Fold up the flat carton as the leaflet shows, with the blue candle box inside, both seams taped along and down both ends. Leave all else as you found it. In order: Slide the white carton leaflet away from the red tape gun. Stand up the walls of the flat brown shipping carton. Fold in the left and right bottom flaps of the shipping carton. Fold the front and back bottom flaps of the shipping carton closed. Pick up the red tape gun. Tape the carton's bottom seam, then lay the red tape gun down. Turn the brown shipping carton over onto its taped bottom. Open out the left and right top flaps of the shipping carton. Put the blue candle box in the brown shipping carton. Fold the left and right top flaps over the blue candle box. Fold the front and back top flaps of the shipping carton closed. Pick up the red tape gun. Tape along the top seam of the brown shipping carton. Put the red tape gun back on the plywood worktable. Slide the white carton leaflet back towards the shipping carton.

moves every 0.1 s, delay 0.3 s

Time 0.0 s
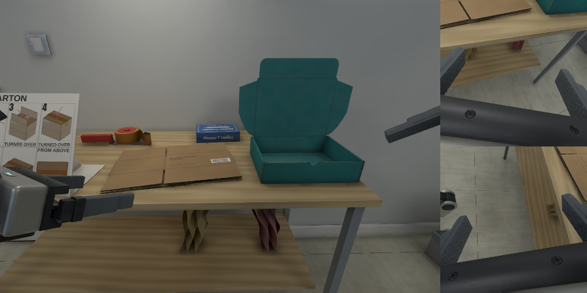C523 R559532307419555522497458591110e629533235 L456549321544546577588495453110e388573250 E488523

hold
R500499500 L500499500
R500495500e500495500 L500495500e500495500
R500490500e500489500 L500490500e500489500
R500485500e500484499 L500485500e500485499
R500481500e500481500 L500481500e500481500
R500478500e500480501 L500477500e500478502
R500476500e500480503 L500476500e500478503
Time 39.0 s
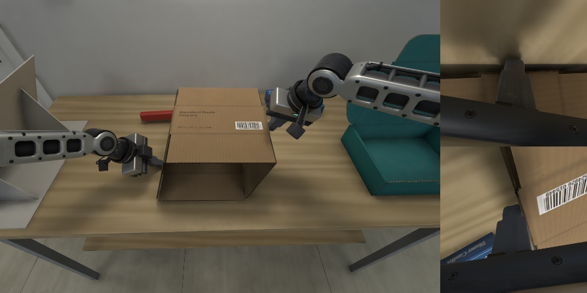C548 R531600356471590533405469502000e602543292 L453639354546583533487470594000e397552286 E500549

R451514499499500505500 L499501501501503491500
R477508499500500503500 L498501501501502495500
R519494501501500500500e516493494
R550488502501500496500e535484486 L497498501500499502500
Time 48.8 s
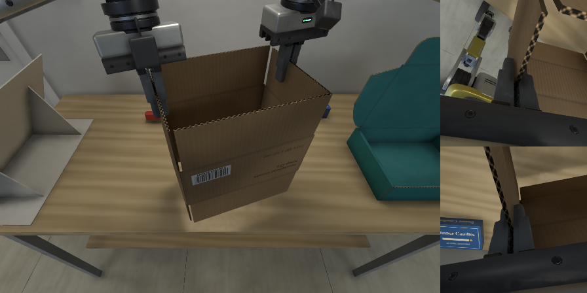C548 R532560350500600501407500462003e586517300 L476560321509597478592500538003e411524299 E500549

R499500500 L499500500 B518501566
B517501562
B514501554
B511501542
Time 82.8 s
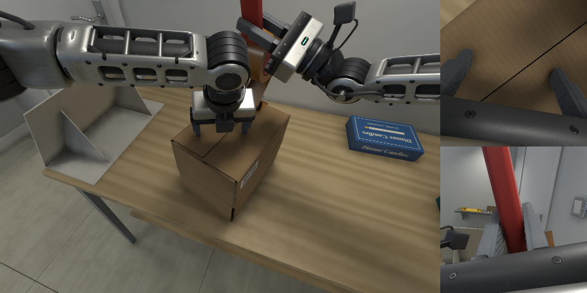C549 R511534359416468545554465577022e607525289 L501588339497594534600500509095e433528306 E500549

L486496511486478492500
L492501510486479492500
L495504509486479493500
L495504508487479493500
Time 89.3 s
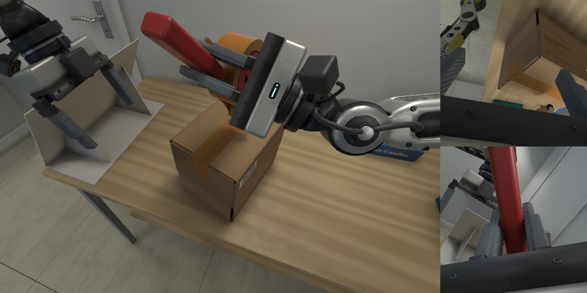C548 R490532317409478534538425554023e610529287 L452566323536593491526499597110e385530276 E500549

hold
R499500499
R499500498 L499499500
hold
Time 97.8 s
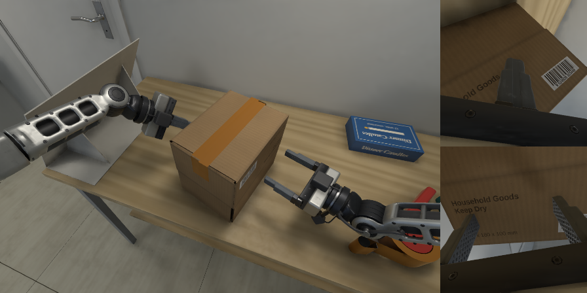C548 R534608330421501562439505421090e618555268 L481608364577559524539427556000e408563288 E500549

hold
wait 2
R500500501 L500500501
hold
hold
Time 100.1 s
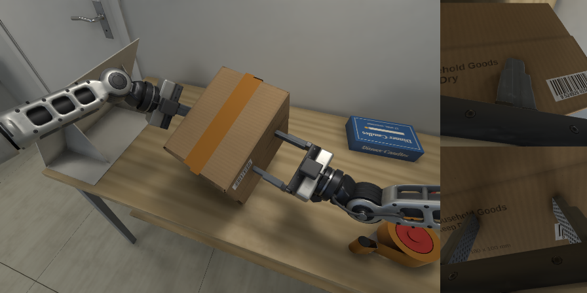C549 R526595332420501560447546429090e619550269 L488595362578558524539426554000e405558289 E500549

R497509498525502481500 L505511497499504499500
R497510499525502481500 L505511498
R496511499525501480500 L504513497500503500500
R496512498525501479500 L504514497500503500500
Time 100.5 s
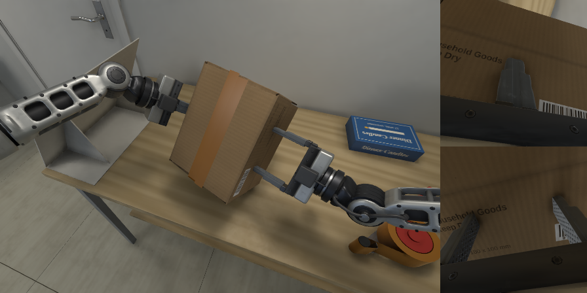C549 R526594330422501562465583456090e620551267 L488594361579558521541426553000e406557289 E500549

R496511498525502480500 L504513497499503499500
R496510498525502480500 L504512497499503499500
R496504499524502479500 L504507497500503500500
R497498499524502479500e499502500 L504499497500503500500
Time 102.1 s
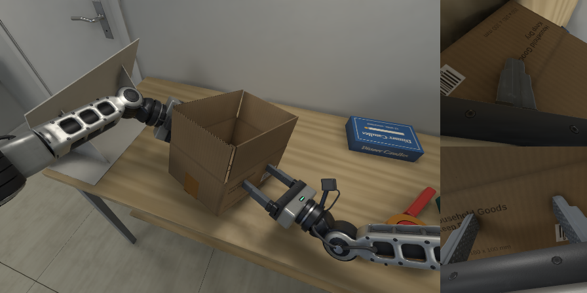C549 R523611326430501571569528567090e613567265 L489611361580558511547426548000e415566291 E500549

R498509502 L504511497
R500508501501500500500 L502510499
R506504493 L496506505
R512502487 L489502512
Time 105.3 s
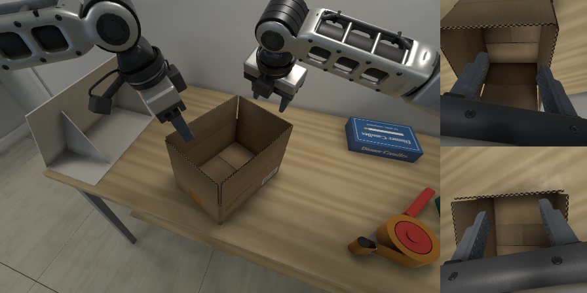C548 R529581357515593534578510439060e583541303 L483578329524596513448502585060e403527294 E500549

R523525521 L479523480
R530513526 L473511474
R529514526 L473513474e474502481
R525521523 L477520478
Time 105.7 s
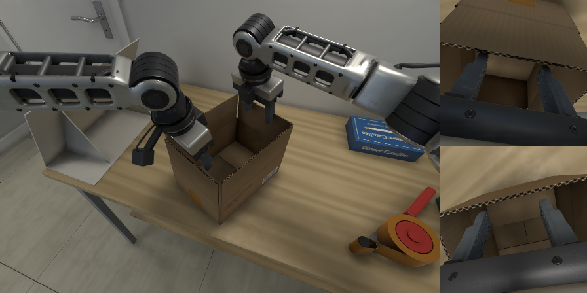C549 R526594361519597517570499428060e571546305 L489594325518597518430500572060e408533297 E500549

R520528518 L481526483
R515531513 L485532487
R509531508 L491536492
R504528503 L496535497
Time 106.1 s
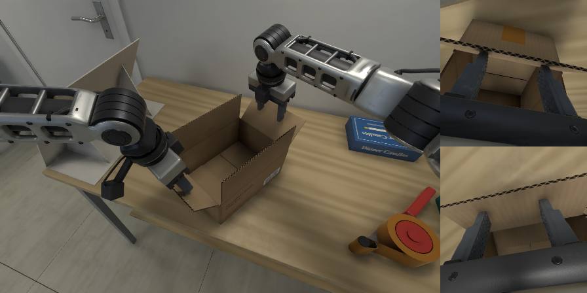C548 R538603373518597518570500428060e571547305 L477601314519596519430500572060e397536290 E500549

R500527500 L501530501
R501515500 L500514501
R506492505500500500500 L494488495
R506473506 L493469494e490481495
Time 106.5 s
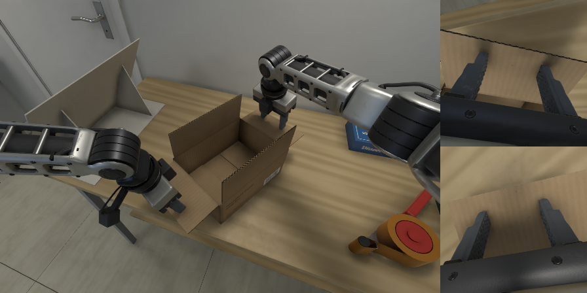C548 R542615376518597518569500428060e567552305 L473615310519597518430500572060e395543286 E500549

R500465500e512482503 L500463501e497478501
R494464494 L507462507
R492464492 L509462509
R490466492 L509465509
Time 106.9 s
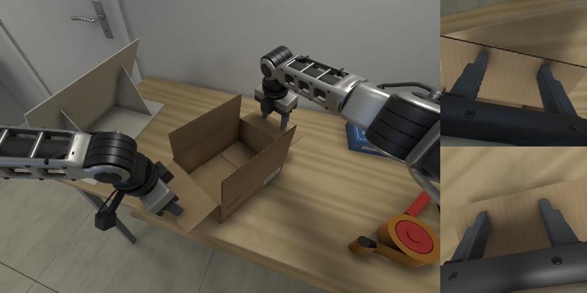C548 R543612378518597518569500428060e567551305 L472612308518597518430500572060e393541285 E500549

R489470490 L509473509
R489474489 L508479508
R488475489 L508481508
R490481490 L507484506
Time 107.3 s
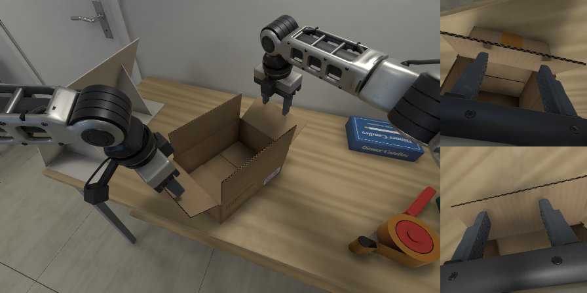C549 R540596375518597518569500428060e572544306 L475596312518597518430500572060e395533288 E500549

R495491495 L504492503
R499498499
hold
hold
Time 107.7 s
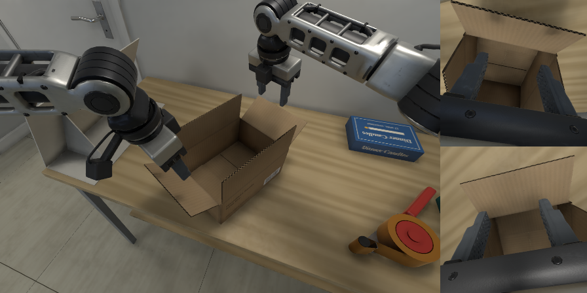C548 R535586370518597518569500428060e573540306 L479587315518597518430500572060e398529290 E500549

R522515504504495497500
R545528507508490494530
R556530506508489495500
R556524505507491496500e543507479 L500500500
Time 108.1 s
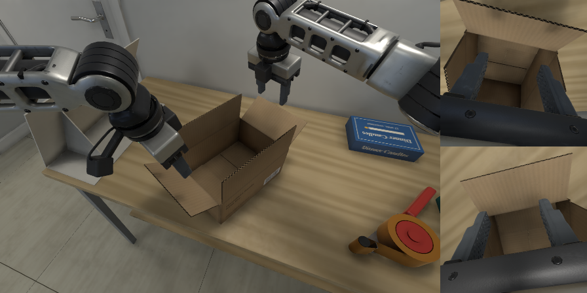C549 R536586370518596519570501429060e573540306 L479587315518597518430500572060e399529291 E500549

R557521504506492496500
R558519504505493496500
R560517504505494496500
R559515503505494497500
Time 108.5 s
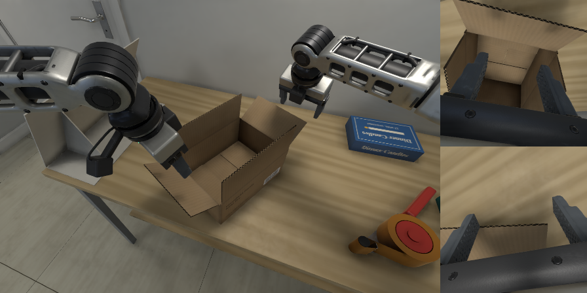C549 R560598373522592533580502440090e590545299 L479587315518597518430500572060e398529291 E500549

R559514503504495497500
R560513503504495497500
R560513503504495497500
R559512502504496498500
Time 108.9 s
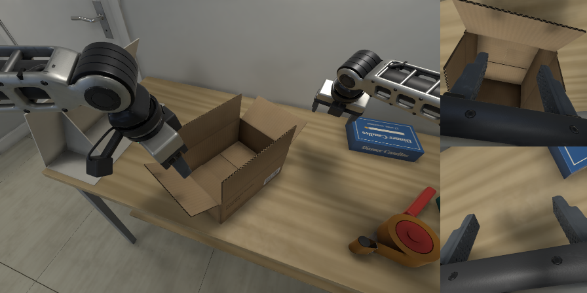C549 R583605374523588541585502448090e605547289 L479587315518597518430500572060e398529291 E500549

R559511502504496498500
R560511503503496497500
R560511503503496497500
R555509502503496498500
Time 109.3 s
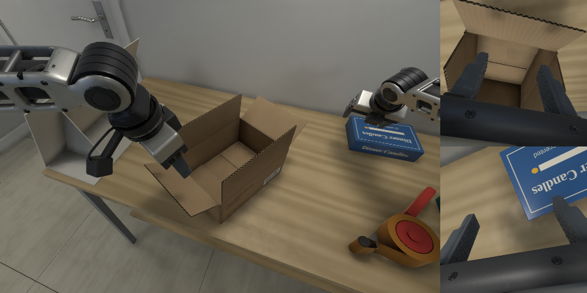C549 R613611376523584549589502455090e612548281 L479587315518597518430500572060e398529291 E500549

R534506500502498499500
R510502501
R499500501
hold
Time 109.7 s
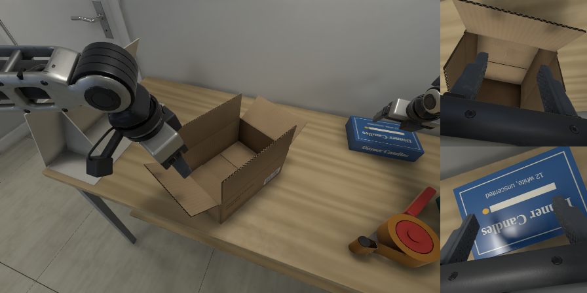C549 R638615377523581553592500460090e612550279 L479587315518597518430500572060e398529291 E500549

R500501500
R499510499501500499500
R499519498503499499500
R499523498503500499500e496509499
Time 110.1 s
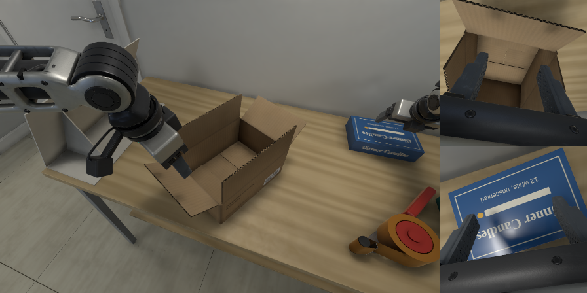C549 R639616377523581554592500460090e612551280 L479587315518597518430500572060e398529291 E500549

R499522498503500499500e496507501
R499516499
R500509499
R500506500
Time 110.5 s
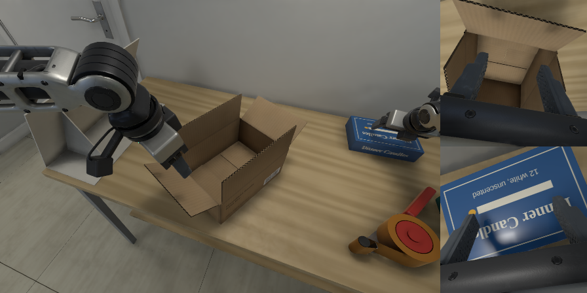C549 R639624376524579557592500461090e611554279 L479587315518597518430500572060e398529291 E500549

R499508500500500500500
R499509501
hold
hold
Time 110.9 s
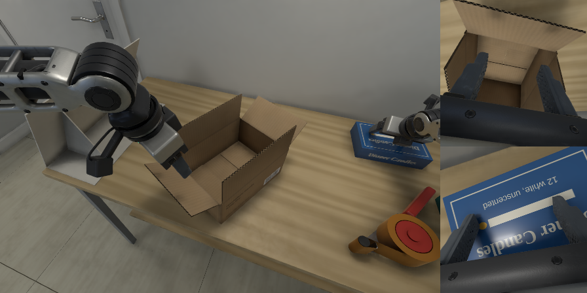C548 R639627376525578558592500460090e610556280 L479587315518597518430500572060e399529291 E500549

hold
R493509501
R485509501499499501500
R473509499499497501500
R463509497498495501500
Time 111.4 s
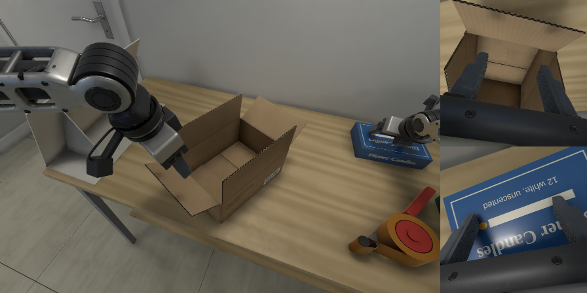C548 R639627376525577558592500460090e610556280 L479587315518597518430500572060e399529291 E500549

R458509491498494501500
R455509485498492501500
R456509479497491501500
R458509476496490502500
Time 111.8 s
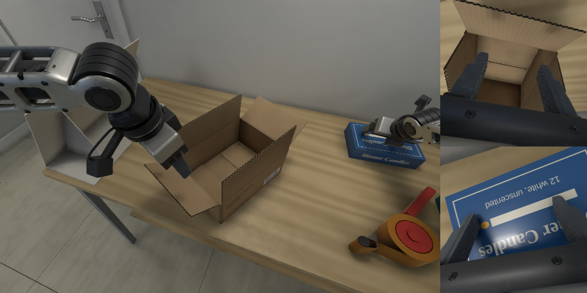C548 R631627376524577559593500463089e612555278 L479587315518597518430500572060e399529291 E500549

R460509473495489502500
R461509470494488501500
R463509468495488501500
R466509467495488501500
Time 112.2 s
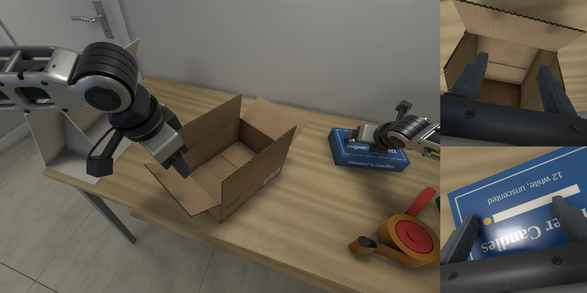C548 R614626368517577561597500474090e618553271 L479587315518597518430500572060e398529291 E500549

R467509466494487501500
R467509466494487500500
R467509466494487500500
R467509466493487500500
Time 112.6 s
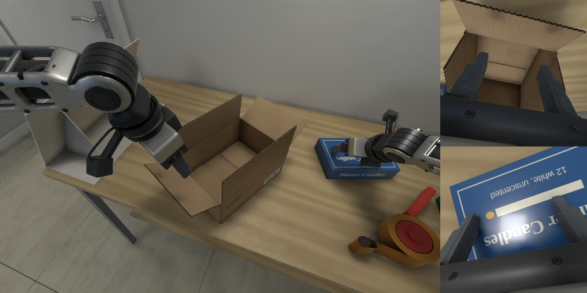C548 R599627356506580560600500490090e622551264 L479587315518597518430500572060e398529291 E500549

R467509466493487500500
R467508467493487499500
R467508468493487499500
R466508469493487499500
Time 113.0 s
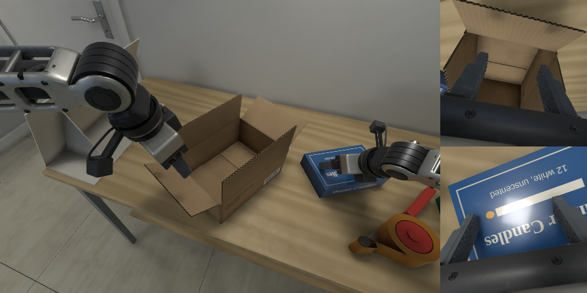C548 R585627343495583556600500509089e625549260 L479587315518597518430500572060e398529291 E500549

R464508469492487498500
R463508470492487498500
R463508472492488497500
R463508474492488497500
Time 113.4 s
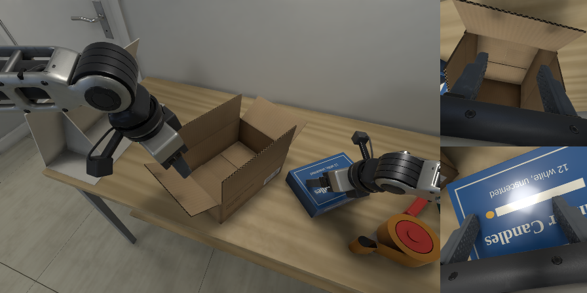C548 R571627331487587548596500527089e625548258 L479587315518597518430500572060e398529291 E500549

R465508477493488497500
R469508481494490497500
R477508485495493497500
R484504489496495498500
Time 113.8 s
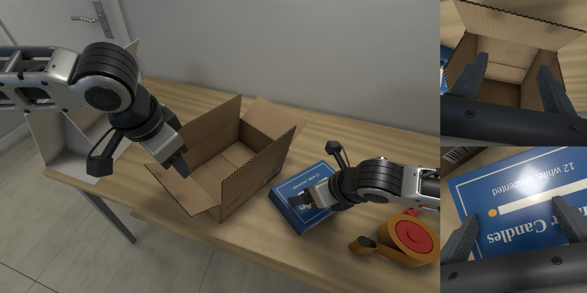C548 R558627321483591539591500541089e622551263 L479587315518597518430500572060e398529291 E500549

R491487493
R500470498498500499500 L500499497
R525474504497506499500 L502494478499500502500e501493501
R549491506495511500500e518475477 L505491459497501503510e506489504
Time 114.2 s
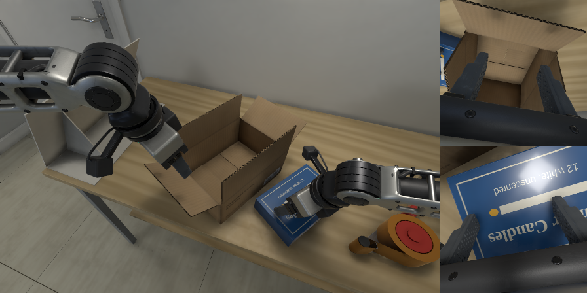C548 R546627314481594530585500552090e619554268 L479587315518597518430500572060e398529291 E500549

R559500509493515501500 L512495453496501504500
R558501511492519500480 L518502455496501505500
R553501513492524500500 L526512463495502505500
R545501515491527500500 L533520472495502505500
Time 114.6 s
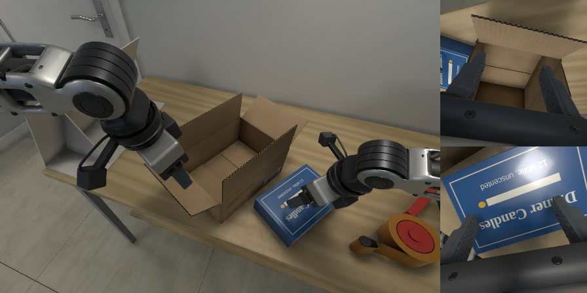C549 R556618315485595526589502545090e624546263 L480584306516597516431500572070e399526291 E500549

R531501516491528500500 L537527482496501505500
R515501516492529499500 L537530490496501504500
R502501516492530499500 L537532497496501503500
R493501516493530500500 L537533502497501502500e544520505
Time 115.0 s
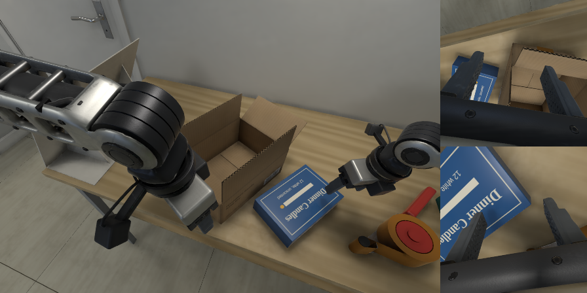C548 R578619320491598519599506516070e627542257 L489587291510599510432500574070e417528302 E500549

R488501516494529500500 L537534506498501502500e540518502
R484501515495529500500 L536534509498501502500
R484501515495530500500 L535534511498501502500
R487501515495528500500 L532531511498501501500
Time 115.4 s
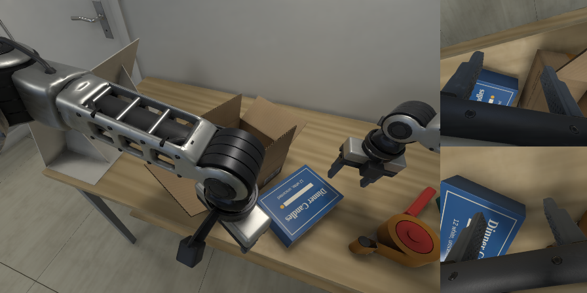C549 R582619328498600508593505465070e623545266 L508603287503600503433499575070e439537307 E500549

R493500509498517500500 L519519508
R497500503500506500500 L506506503
hold
R500500500
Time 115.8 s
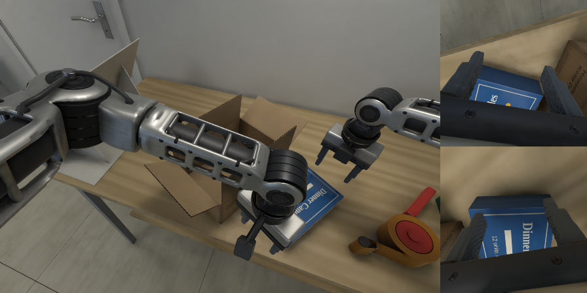C549 R576620334499600501572501431070e615549276 L522616291499600500434500575070e455546305 E500549

R503500500500500500500 L500500504500501500500
R511500503500505500500 L503500514500505500500
R517503506500509500500 L505503523500509500500
R511515503500507500500e499502501 L505515518500507500500
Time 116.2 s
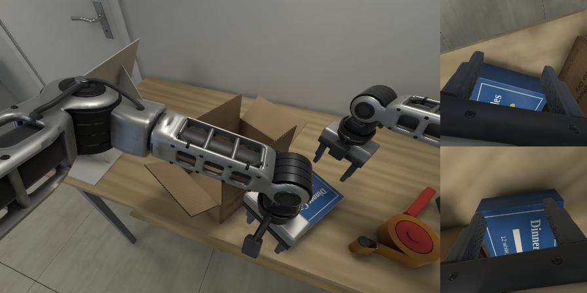C549 R575620335499600500565500424070e615550277 L525620292500600500435500576070e456547305 E500549

R501528499e496507502 L505528508
R495533497 L505533503
R495532496 L505531504
R492520494 L508520506
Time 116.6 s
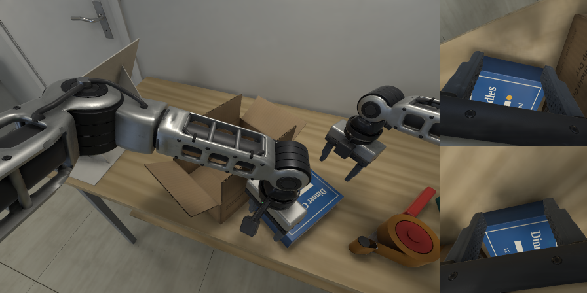C549 R580621337499600500558500419070e615550276 L526621299500600500441500581070e458548305 E500549

R489507492 L511507507
R488501492 L512501507
R490500493 L510500507
R488500493 L510500507
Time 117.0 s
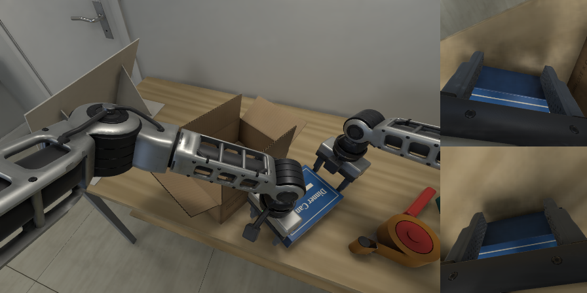C549 R578635335499600500557500418070e612555277 L529634301499600499442500581070e462555301 E500549

R488499494 L509499506
R488493494 L508492506e504492502
R488482494 L508481506
R488466494 L509464506
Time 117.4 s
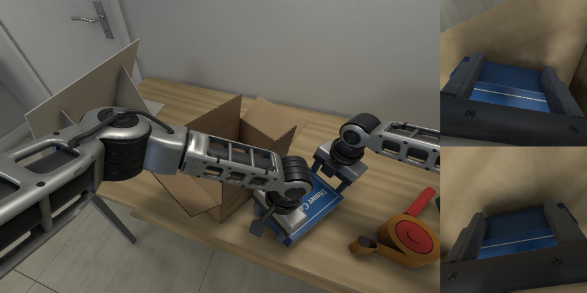C548 R576635334501600502557501418070e613555277 L531635302498600498443500582070e465556301 E500549

R487455494 L508450506
R487450494 L508445506502499498500
R488449494 L508444506
R488448494e504480502 L508444506e500469505
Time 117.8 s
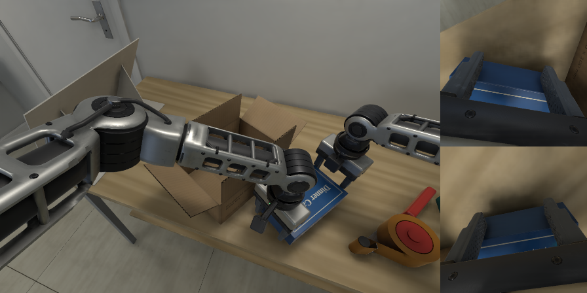C549 R576627333502600502557500418070e615552276 L531628302498600498443500582070e464551302 E500549

R488448494 L508444506e500467504
R488449494 L508445506
R488449494 L508445506
R488448494 L508444506
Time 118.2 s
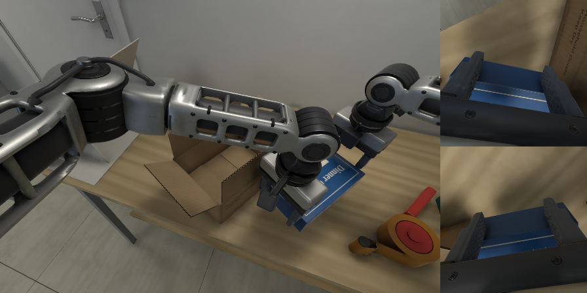C549 R576605334501600502557501418070e618543275 L531606302498600499442500582070e461539305 E500549

R488452493 L508448505
R488470493 L508467505
L508487506
R488499495
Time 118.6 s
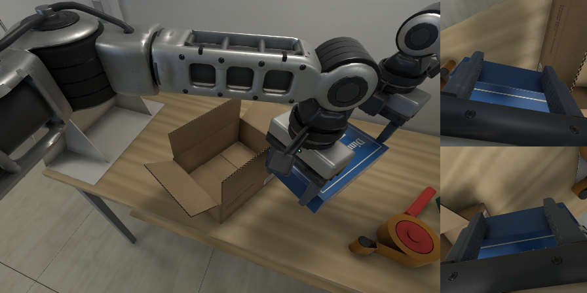C549 R576585334501600502557501418070e618536275 L531586302497600499443500582070e461527306 E500549

L508496506
hold
R487499495 L507496506
R478499500499499502500 L499497511502498498500
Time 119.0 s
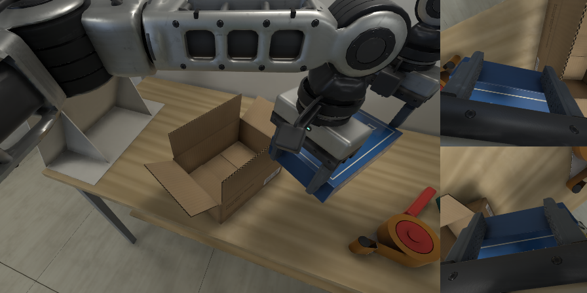C549 R576575333501600501557500418070e618534276 L531575302497600498443500582070e461524306 E500549

R468500507499498502500 L490497516502497498500
R459500511498497502500 L482498520502496497500
R454500514498497501500 L477498522502496497500e472498503
R451501516499497501500 L474498524502496498500e471498502
R449501517499496502500 L472498525502496498500e469497500
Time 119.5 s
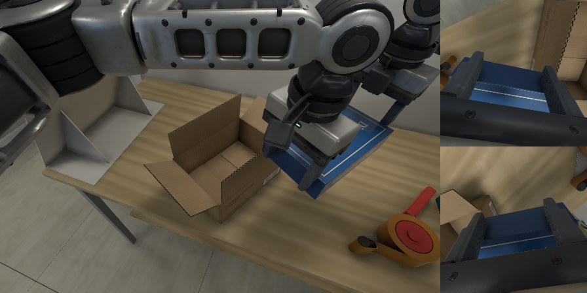C549 R571575336501600502558501419070e615535280 L527576304497600499442499581070e457524307 E500549

R448501517498496502500e463497529 L472499525502496498500
R448501517499496502500 L471498525502496498500
R448500516499496502500 L471498525503495498500
R449502515499496502500 L473500524502495498500
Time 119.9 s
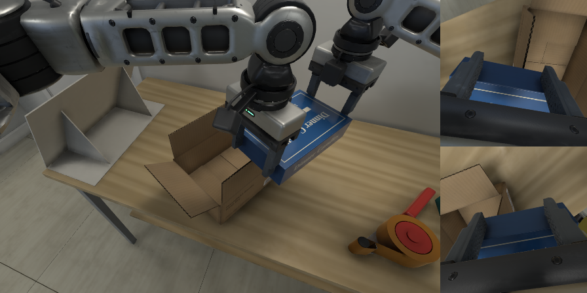C548 R556576345501600501562500421070e603535292 L513577312497600498438500579070e442525307 E500549

R454507513499497502500 L476505523502496498500
R459514510499497502500 L481511520503496498500
R468524504 L489521516
R476532500499498502500 L497530512
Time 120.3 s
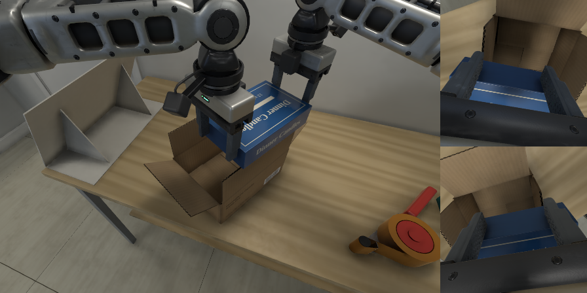C549 R539577355502600501565500424070e586533302 L497577320498600498434500575070e428525305 E500549

R483539496 L503537509
R486544494 L506540507e504519500
R487545493 L506542506e506518500
R487545492 L507542506e508519500
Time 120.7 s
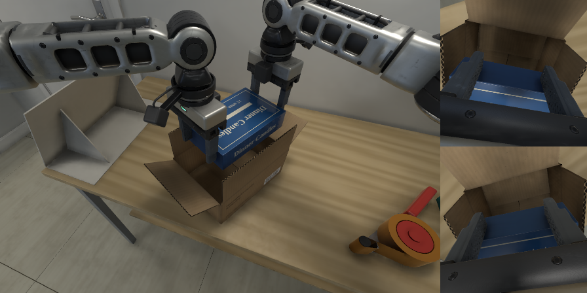C549 R530586361502600501567500426070e576538306 L490586324498600498433500574070e422531304 E500549

R488544492 L507540506e507520499
R488541493 L507537507e508518499
R488535493 L507532507
R488530493 L507526506
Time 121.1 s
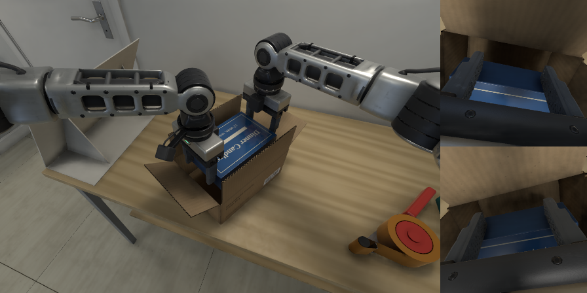C549 R529608361502600501567500426070e573547304 L489609324498600498432500574070e423541303 E500549

R488525493 L507520506
R488520493 L508516507
R488517493 L508513507
R488515493 L507510507
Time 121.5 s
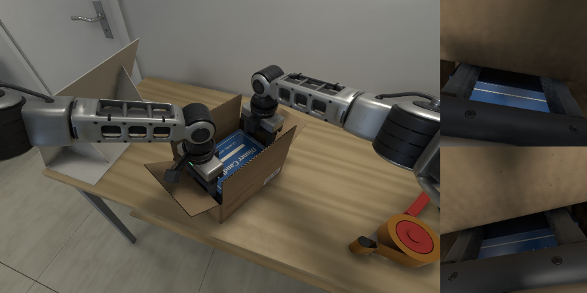C549 R529625361501600501567500426070e569555303 L489626324498600498432500574070e425549302 E500549

R490508495 L505504505
R492502497 L502500502
R495501499 L499500499501499499500
R498498502 L496497497
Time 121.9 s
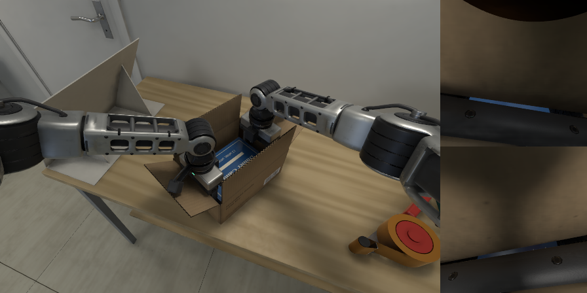C549 R529633361501600501567500426070e566558302 L489633324498600498432500574070e427553301 E500549

R500480502 L496479497
R501458501e516479505 L498458499
R501447500 L500448500
R501450499 L500450500e493472504
